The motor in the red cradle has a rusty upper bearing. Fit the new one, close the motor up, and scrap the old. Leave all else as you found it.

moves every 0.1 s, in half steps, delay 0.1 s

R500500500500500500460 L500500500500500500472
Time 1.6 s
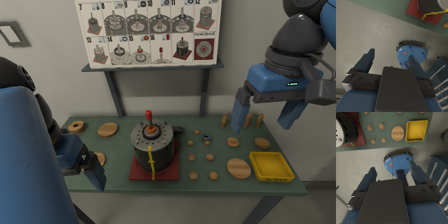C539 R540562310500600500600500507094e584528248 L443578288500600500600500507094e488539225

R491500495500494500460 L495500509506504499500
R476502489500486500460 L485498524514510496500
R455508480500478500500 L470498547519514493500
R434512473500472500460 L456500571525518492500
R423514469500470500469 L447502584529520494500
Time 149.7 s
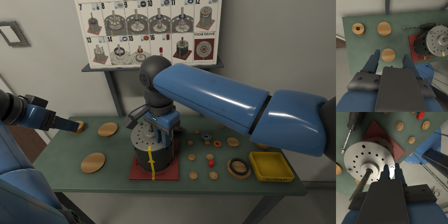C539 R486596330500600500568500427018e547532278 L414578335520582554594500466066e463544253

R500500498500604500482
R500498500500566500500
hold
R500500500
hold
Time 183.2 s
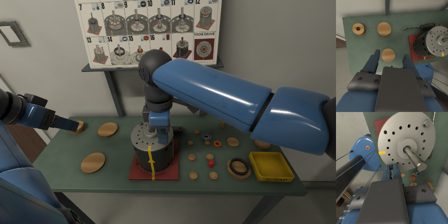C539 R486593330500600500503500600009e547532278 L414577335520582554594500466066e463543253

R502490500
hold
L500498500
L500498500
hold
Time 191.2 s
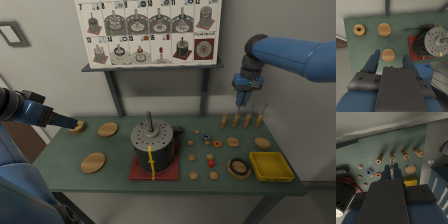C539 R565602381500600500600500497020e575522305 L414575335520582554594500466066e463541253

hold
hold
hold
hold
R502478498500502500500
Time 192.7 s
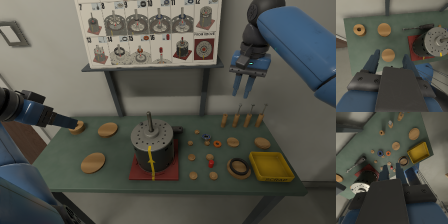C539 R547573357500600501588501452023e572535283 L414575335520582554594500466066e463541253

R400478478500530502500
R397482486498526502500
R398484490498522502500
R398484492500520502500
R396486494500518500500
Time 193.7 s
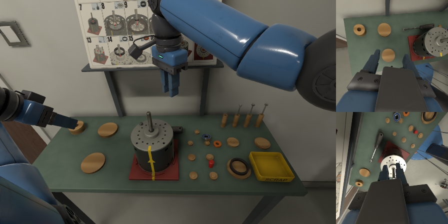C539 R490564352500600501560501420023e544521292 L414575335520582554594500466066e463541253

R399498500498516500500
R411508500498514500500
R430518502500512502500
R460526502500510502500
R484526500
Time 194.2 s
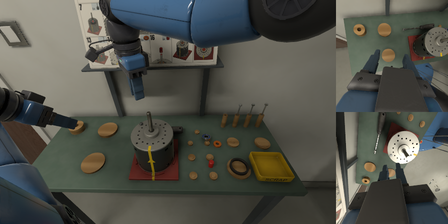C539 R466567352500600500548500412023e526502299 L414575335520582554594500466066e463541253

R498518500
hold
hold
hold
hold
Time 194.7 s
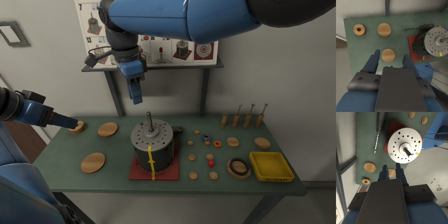C539 R465570352500600500547500412023e524498300 L414575335520582554594500466066e463541253

R500508502e498504500 L500508500e500508500
R500522500e498520500 L500522500e500522500
R500538500e498534500 L502538500e502536500
R500548500e498536500 L502548500e502542498
R500548502e496534503 L500550500e502542498
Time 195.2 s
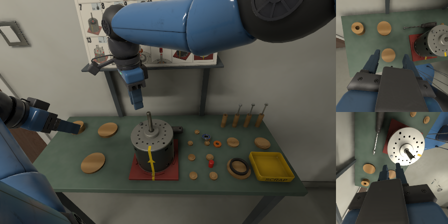C539 R465577352500600500547500412023e524502300 L414582335520582554594500466066e463546253

R500544500e498538500 L500544500e500540500
R500540500e500540500 L500538498e500540500
R500536500e500542498 L500536498e500540500
R502538500e500542498 L500538500e500540500
R502534498e502542498 L500532500e500540500
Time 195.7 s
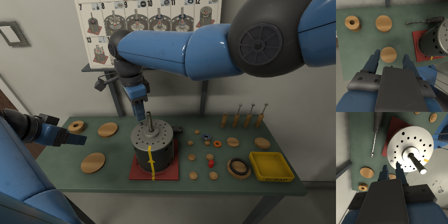C539 R465589352500600500547500412023e524513300 L414594335520582554594500466066e463557253

R500520500e502540498 L500520500e498534502
R500506500
hold
hold
hold
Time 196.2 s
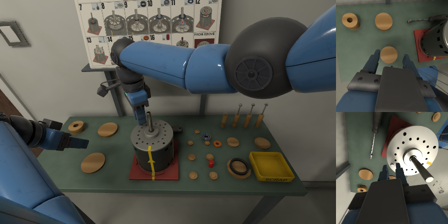C539 R465592352500600500547500412023e524521300 L414597335520582554594500466066e463564253

hold
hold
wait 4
R500508500
R502516500
R502518500
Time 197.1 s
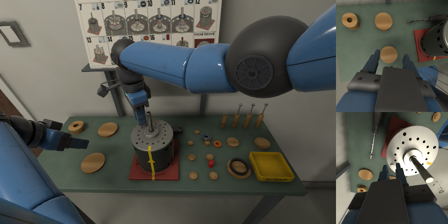C539 R465593352500600500547500412023e524520300 L414597335520582554594500466066e463563253

R502516500
R500508500
hold
hold
R500500500500500500477
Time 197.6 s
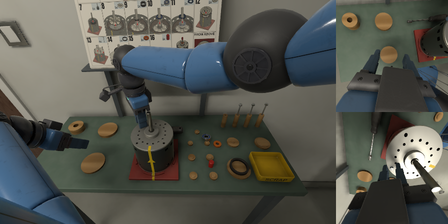C539 R465596352500600500547500412023e524519301 L414598335520582554594500466066e463563253

R500500500
hold
hold
hold
hold
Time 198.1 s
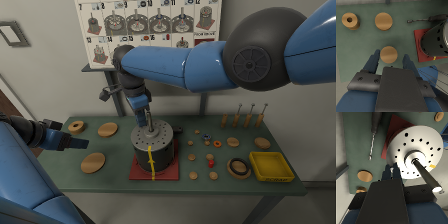C539 R465596352500600500547500412009e523518301 L414598335520582554594500466066e463563253

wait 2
R500500498500452500500
R500500498500402500500
R500500498500386500500
R502500498500386500500
R502500498500386500500
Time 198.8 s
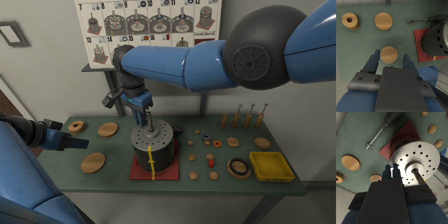C539 R465596352500600500582500443009e523518301 L414598335520582554594500466066e463563253

R502500498500386498500
R502500498500386498500
R502500498500384500500
R502500498500386500500
R502500498500386500500
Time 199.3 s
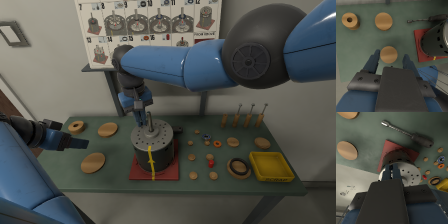C539 R465596352500600500582500558009e523518301 L414598335520582554594500466066e463563253

R502500498500386500500
R502500498500384498500
R502500498500384498500
R502500500500386500500
R502500500500386500500
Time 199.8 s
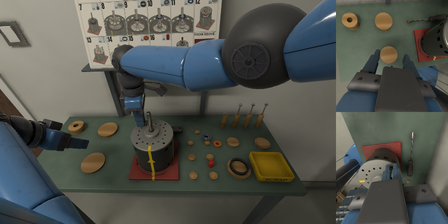C539 R465596352500600500496500600009e523517301 L414598335520582554594500466066e463563253

R502500500500386500500
R502500500500386500500
R502500500500386500500
R502500500500384500500
R502500500500384500500
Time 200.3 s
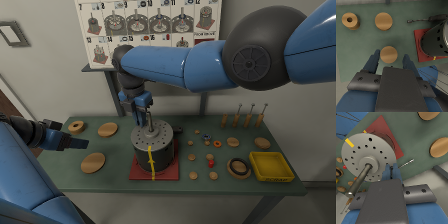C539 R465596352500600500405500532009e523518301 L414598335520582554594500466066e463563253

R502500500500386500500
R502500500500394500515
R502500500500434500509
R500500500500478500500
hold
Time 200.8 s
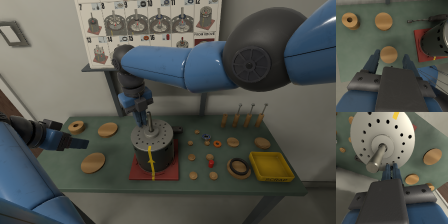C539 R465596352500600500419500442009e523518301 L414598335520582554594500466066e463563253

hold
hold
R500498500500508500500
R500498500500548500500
R500498500500590500500
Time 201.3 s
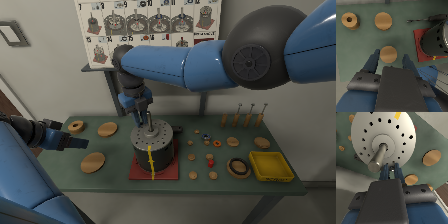C539 R465596352500600500419500441018e523518301 L414598335520582554594500466066e463563253

R500498500500610500500
R500500500500614500500
R500500500500614500500
R500498500500614500500
R502500498500612500500
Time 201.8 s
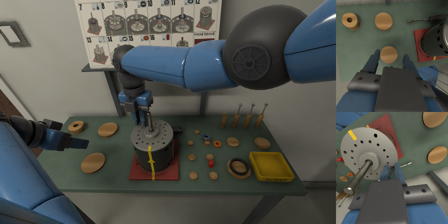C539 R465596352500600500407500537018e523518301 L414598335520582554594500466066e463563253

R502500498500612500500
R500500500500614500500
R500500500500614500500
R500498500500612500500
R500498500500612500500
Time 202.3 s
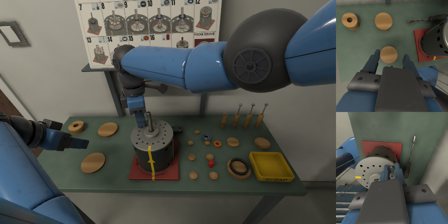C539 R465596352500600500480500598018e523519301 L414598335520582554594500466066e463563253

R500500500500614500500
R500500498500614500500
R500498498500612500500
R502500500500612500500
R502500500500614500500
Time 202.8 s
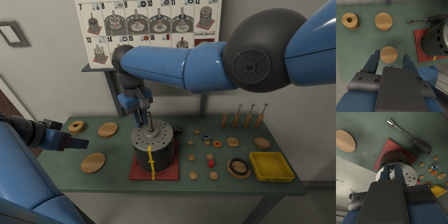C539 R465596352500600500577500563018e523519300 L414598335520582554594500466066e463563253

R500500500500614500500
R500498500500612500500
R500498500500614502500
R500500500500614502500
R500500500500612500500
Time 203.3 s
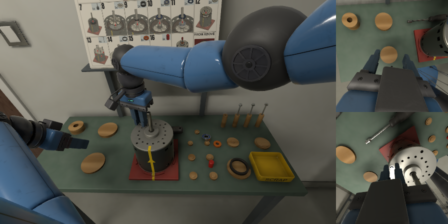C539 R465596352500600500592500461018e523519300 L414598335520582554594500466066e463563253

R500498500500612500500
R500500500500606500482
R500500500500566500500
hold
hold
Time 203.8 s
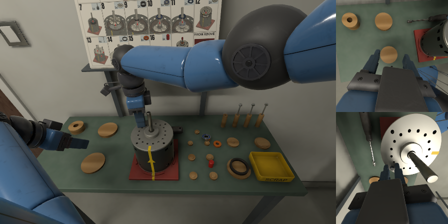C539 R465596352500600500513500401018e523518301 L414598335520582554594500466066e463563253

R502500500500500500500
hold
hold
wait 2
R500500498500452500500
R500500498500402500500
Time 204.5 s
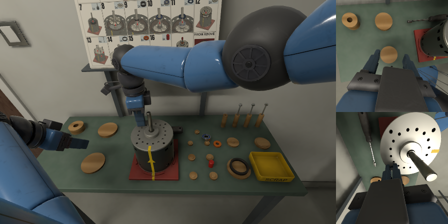C539 R465596352500600500511500401009e523518301 L414598335520582554594500466066e463563253

R500500498500388500500
R502500498500388500500
R502500498500386500500
R502500498500386500500
R502500498500386500500
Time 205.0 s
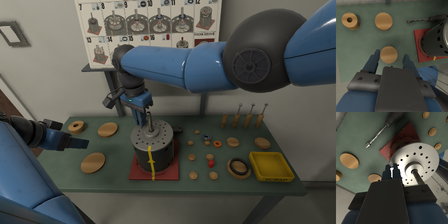C539 R465596352500600500585500448009e523519300 L414598335520582554594500466066e463563253

R502500498500386498500
R502500498500388498500
R502500498500388500500
R502500498500386500500
R502500498500386498500
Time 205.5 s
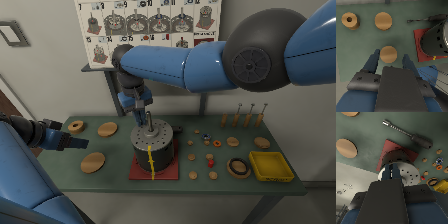C539 R465596352500600500580500561009e524519300 L414598335520582554594500466066e463563253

R502500498500386498500
R502500498500388498500
R502500498500388500500
R502500500500386500500
R502500500500386498500
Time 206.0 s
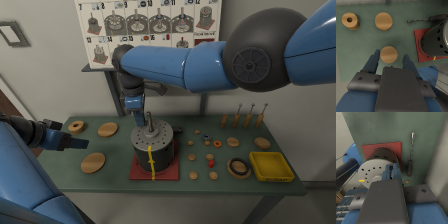C539 R465596352500600500494500600009e523519300 L414598335520582554594500466066e463563253

R502500500500388498500
R502500500500386500500
R502500500500386500500
R502500500500388500500
R502500500500388500500
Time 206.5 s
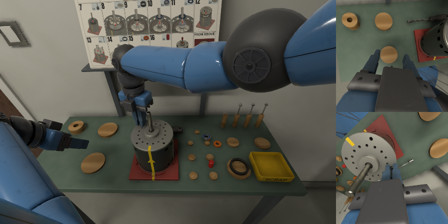C539 R465596352500600500405500530009e523519301 L414598335520582554594500466066e463563253

R502500500500386500500
R502500500500394500515
R502500500500436500509
R502500500500478500500
hold
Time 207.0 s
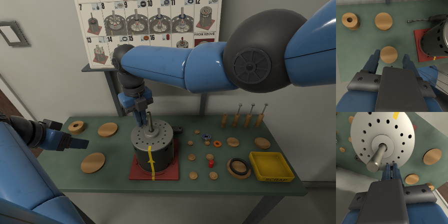C539 R465596352500600500419500442009e523519301 L414598335520582554594500466066e463563253

hold
hold
R498498500500510500500
R498498500500550500500
R500498498500592500500
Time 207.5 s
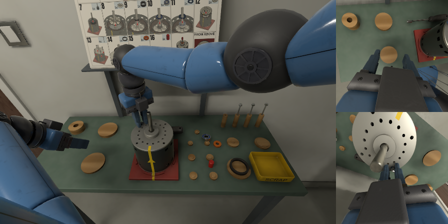C539 R465596352500600500418500443018e523519301 L414598335520582554594500466066e463563253

R500500498500608500500
R500500500500612500500
R500498500500614500500
R500498500500614500500
R500500500500612500500
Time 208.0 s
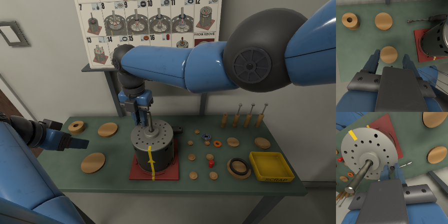C539 R465596352500600500404500527018e523519301 L414598335520582554594500466066e463563253

R500500500500612500500
R500500500500614500500
R502498500500614500500
R502498500500612500500
R500500500500612500500
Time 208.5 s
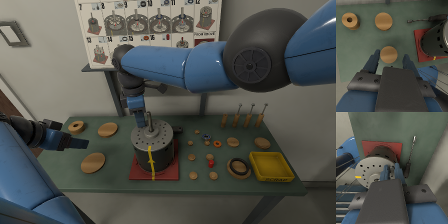C539 R465596352500600500490500600018e524519300 L414598335520582554594500466066e463563253

R500500498500614500500
R500500498500614500500
R500500500500614500500
R500498500500614500500
R500498500500612500500
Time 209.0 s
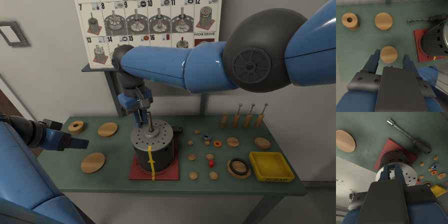C539 R465596352500600500584500554018e523518301 L414598335520582554594500466066e463563253

R500500500500612500500
R500500500500614502500
R502500500500614502500
R502500500500612500500
R500498500500612500500
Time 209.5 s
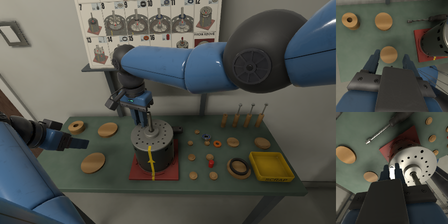C539 R465596352500600500587500451018e524519300 L414598335520582554594500466066e463563253

R500498500500614500500
R500500500500606500482
R500500500500564500500
R500500498500522500500
hold
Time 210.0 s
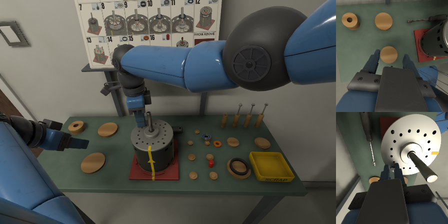C539 R465596352500600500513500401010e523518301 L414598335520582554594500466066e463563253

hold
hold
R500498498500450500500
R500498498500402500500
R500498498500388500500
